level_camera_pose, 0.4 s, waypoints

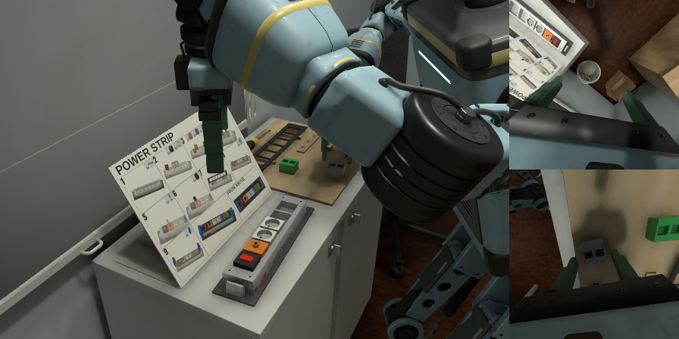R 218 685 1216, 0 100 0, -95 0 31, 61. L -56 294 574, 0 100 0, 1 0 -100, 110. Base. Camera 753, -1 51 86, 100 2 0
R555671554500600500405500531061 L486573393500600500501500400110 B500500500

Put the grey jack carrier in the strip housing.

R555677554500600500405500532061 L486573394
